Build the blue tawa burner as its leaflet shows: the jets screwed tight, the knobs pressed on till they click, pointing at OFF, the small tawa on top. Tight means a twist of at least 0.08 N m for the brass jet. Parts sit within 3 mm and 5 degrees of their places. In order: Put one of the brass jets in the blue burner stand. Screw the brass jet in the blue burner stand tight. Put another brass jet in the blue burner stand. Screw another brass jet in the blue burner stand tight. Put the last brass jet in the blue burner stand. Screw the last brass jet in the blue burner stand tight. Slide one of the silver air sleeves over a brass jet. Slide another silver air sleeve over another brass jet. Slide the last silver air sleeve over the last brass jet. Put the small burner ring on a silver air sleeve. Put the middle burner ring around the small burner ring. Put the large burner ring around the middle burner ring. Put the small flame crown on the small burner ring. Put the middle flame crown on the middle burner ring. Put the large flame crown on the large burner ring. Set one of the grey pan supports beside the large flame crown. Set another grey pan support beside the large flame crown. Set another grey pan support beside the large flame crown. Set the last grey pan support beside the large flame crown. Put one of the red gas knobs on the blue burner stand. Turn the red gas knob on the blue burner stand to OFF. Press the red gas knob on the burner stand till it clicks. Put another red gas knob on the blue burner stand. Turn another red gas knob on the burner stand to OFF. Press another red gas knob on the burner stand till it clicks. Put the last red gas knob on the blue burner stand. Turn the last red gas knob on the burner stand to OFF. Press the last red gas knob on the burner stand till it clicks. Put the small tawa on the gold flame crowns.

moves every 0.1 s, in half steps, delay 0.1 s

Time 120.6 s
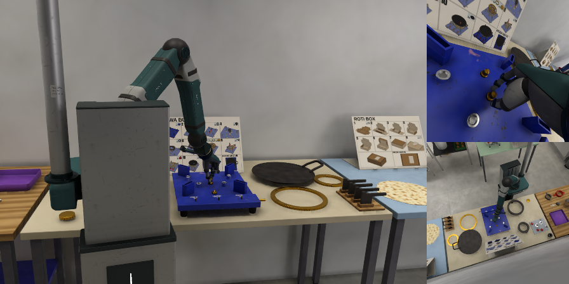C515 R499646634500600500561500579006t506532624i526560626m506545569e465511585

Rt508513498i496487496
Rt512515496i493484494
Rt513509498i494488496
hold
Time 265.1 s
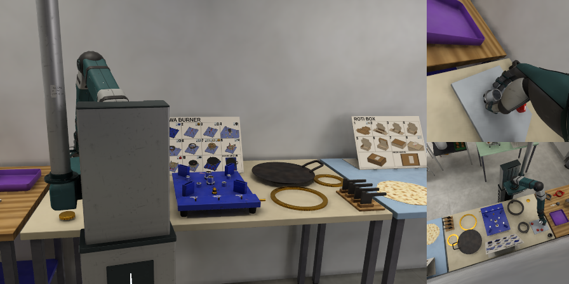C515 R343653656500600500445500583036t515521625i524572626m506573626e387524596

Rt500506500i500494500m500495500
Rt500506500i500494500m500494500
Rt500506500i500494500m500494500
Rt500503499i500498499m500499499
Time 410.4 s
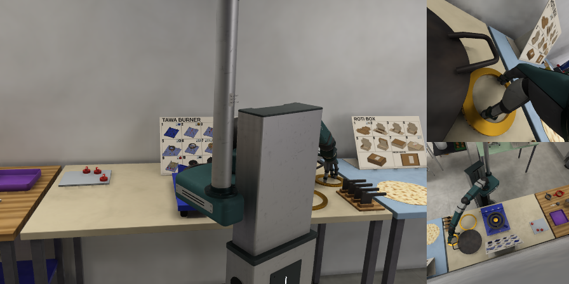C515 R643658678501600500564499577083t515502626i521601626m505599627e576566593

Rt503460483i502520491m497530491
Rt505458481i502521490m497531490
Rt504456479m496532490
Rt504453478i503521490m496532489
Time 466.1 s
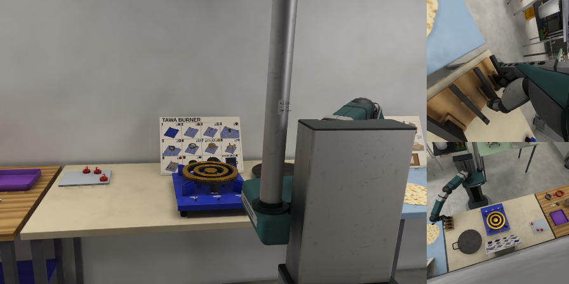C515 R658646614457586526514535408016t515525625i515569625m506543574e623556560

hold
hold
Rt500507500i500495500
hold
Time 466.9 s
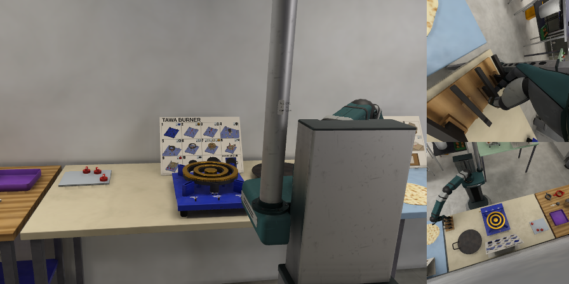C515 R658646614457586526514536408005t515533625i515562626m506543574e623556560

Rt500505500i501495500
Rt500505500i500498500
Rt501503499i501496499
Rt501507497i501492497m500500497
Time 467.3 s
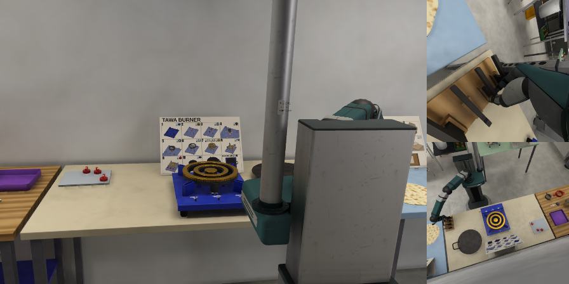C515 R658646614457586526514536408000t515537625i516560626m506543574e623556560

Rt501508497i502491497
Rt500509497i501491497m500500497
Rm500500497
Rt501512496i502488496m500500497
Rt501515495i503485495m500500497
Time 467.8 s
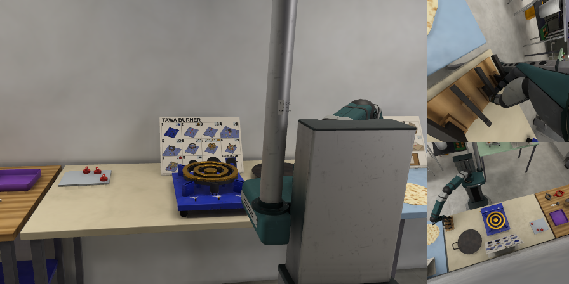C515 R658646614457586526514535408000t515537624i516558625m506544570e623556560

R500496500m500500497
R500486500m500500497
R502472500m500500497
R502458500
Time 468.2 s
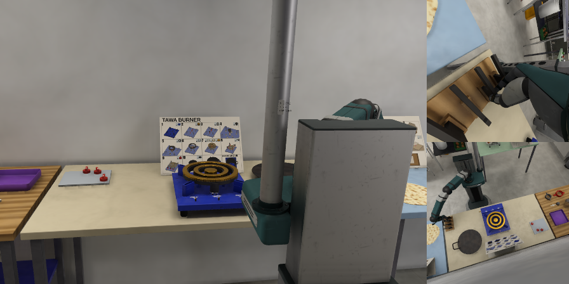C515 R658645614457586526514535408000t516538624i517559626m507544567e623555560

R500460500m500501497
R500478498
R500492498
hold
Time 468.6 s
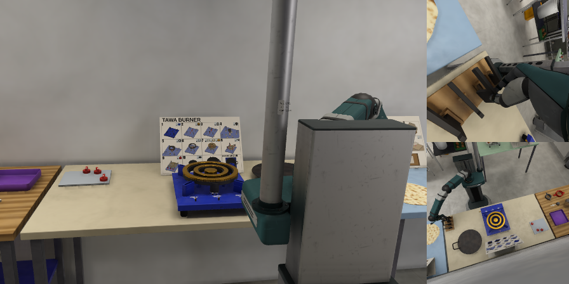C515 R658638614457586526514535408000t515539624i517558626m507545563e623551559

hold
R500470500
R500440500t501511496i501486495
R498414500i501487495
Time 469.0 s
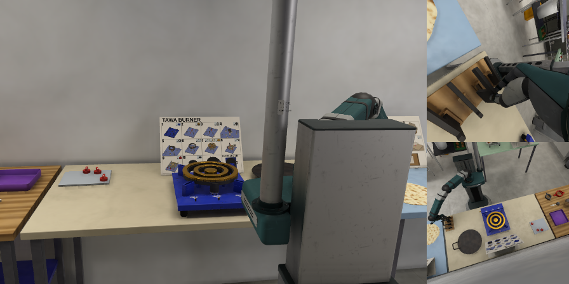C515 R658636614457586526514535408000t515539624i517558626m507545563e623549559

R490404499502498498500t501510496
R468410501508488499500t502510497i502488496
R444428500512478497500
R426456498516472498500t501510497
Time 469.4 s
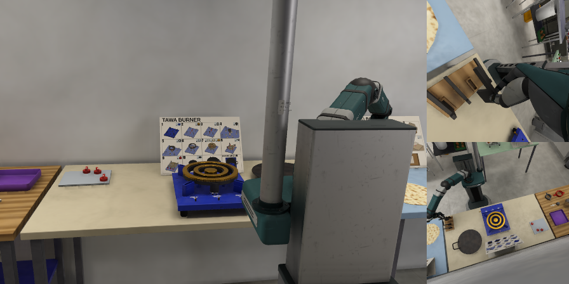C515 R655618615457586527518538409000t515539624i516558626m507545563e619535556

R420480499517470496500t501509497
R418494499517468496500
R420498499517468496500
R422498498517468496500
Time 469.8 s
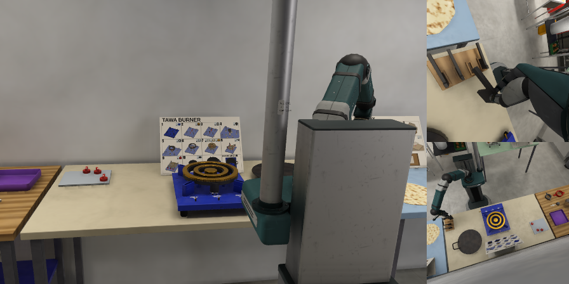C515 R636612615452583528540549423000t516539624i517558626m507545563e605515549

R424498498517466496500
R424498500517466496500
R424498500517466496500
R424498500517466496500
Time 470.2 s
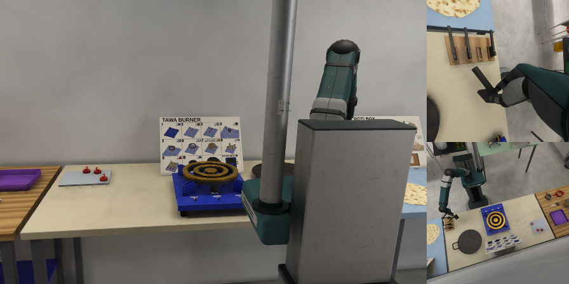C515 R621612615449582527557556439000t516539624i517558626m507545563e597508546

R426498500515468496500
R428498500515468496500
R428498500515466496500
R428498500515466496500
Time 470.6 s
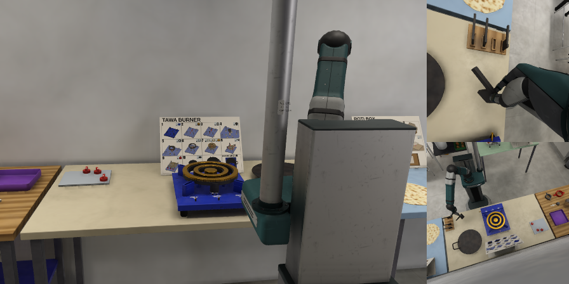C515 R602612615444580522572560465000t516539624i517558626m507545563e587501540

R428498500517466496500
R428498500517468496500
R428498500515468496500
R425498502515466496500
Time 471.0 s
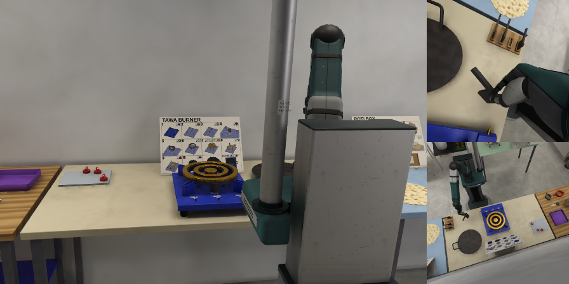C515 R588612615442580518579560488000t516539624i517558626m507545563e582498538

R425498502515466496500
R425498502517466496500
R426498500517468496500
R424498500515468496500
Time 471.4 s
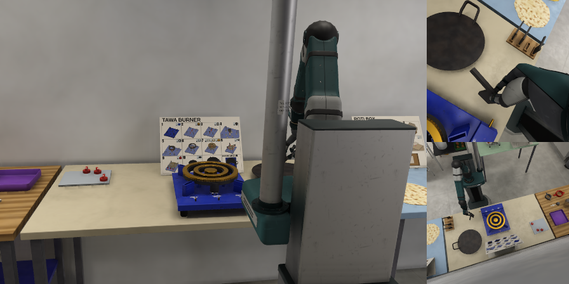C515 R572612615441580512580557516000t516539624i517558626m507545563e576496535

R423498502515468496500
R423498502517466496500
R423498502517466496500
R422498500517468496500
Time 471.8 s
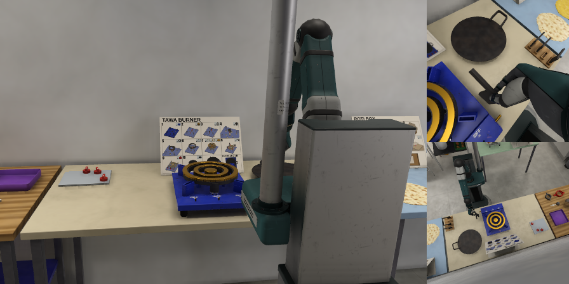C515 R555612616441581505574550545000t516539624i517558626m507545563e569495533

R422500500516468498500
R420504499517468496500
R424512500516470498500
R442528500512478497500
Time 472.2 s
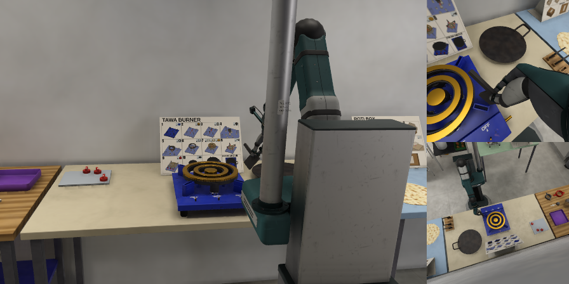C515 R539613616443582501562542567000t516539624i517558626m507545563e564496534

R464540498508486499500
R482540498504494500500
R494530499
R500514500
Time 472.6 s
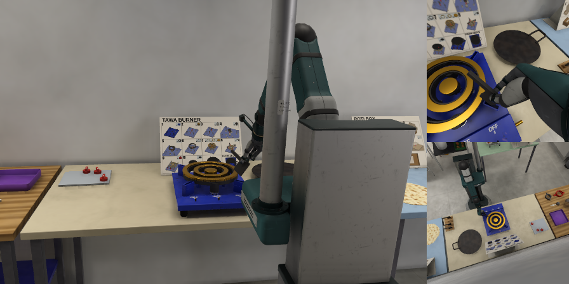C515 R532621616444583500556538574000t516539624i517558626m507545563e561499539

hold
hold
R502498496
R507500495
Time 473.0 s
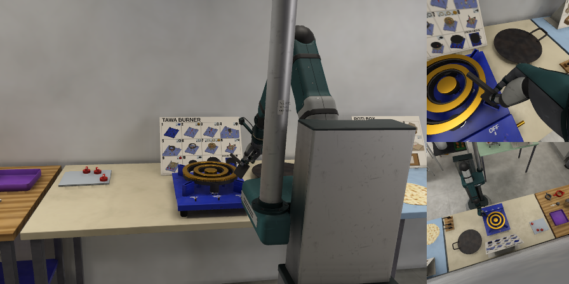C515 R532622616444583500556538574000t516539624i517558626m507545563e561500540

R509500493500502500500
R509502491
R509502491
R509500493500502500500
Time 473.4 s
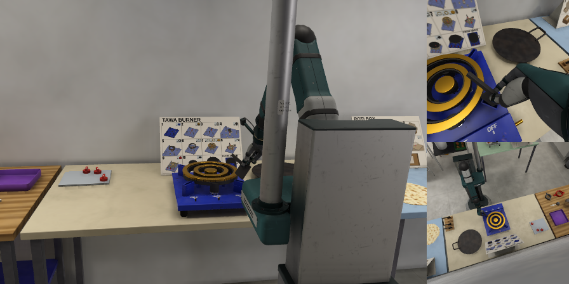C515 R534623614444583501556538574000t516539624i517558626m507545563e562499539

R509500493
R507500493
R507500493
R509500493500502500500
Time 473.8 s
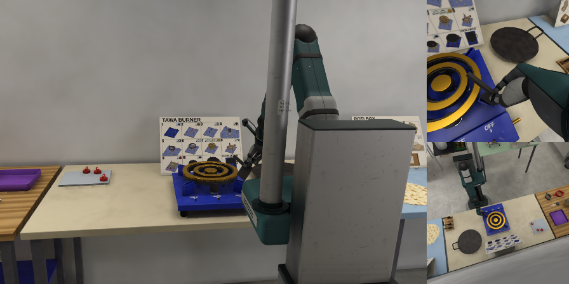C515 R536623613444583501557538573000t516539624i517558626m507545563e562499538

R509500493
R509500493
R509502493500502500500
R509502493
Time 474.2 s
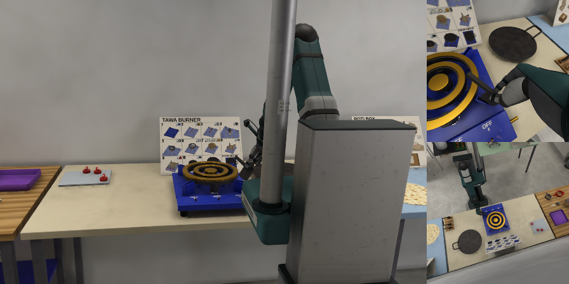C515 R538623611444583502558537572000t516539624i517558626m507545563e563498538

R505506494
R500508498
R498506502
R495504506
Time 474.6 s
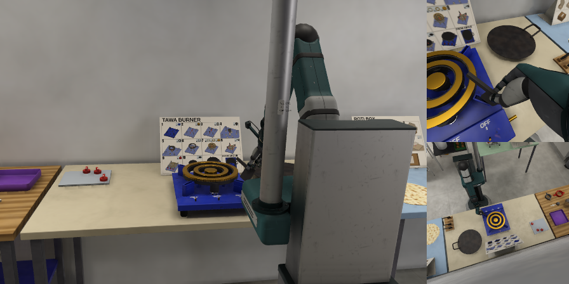C515 R538625611444583502558538572000t516539624i517558626m507545563e563499539

R493502505
R491502505500498500500
R491500505
R491500505
